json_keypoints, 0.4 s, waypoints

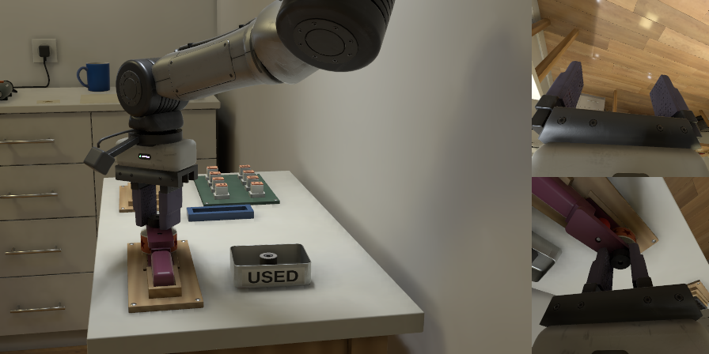R 354 -410 59, 0 0 -100, 68 73 0, 26. L 443 -68 212, 0 0 -100, 0 100 0, 94. Camera -576 -236 344, 92 -32 -24, -33 -94 1
{"right": {"points": [353.5, -410.2, 178.6, 337.9, -426.9, 58.6, 369.3, -393.5, 58.6]}, "left": {"points": [443.4, -67.8, 332.3, 443.4, -10.8, 212.3, 443.4, -124.8, 212.3]}}

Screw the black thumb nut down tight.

{"right": {"points": [353.6, -409.8, 178.6, 324.0, -415.8, 58.6, 383.6, -403.8, 58.6]}, "left": {"points": [443.5, -67.8, 332.5, 443.5, -10.8, 212.5, 443.6, -124.8, 212.5]}}
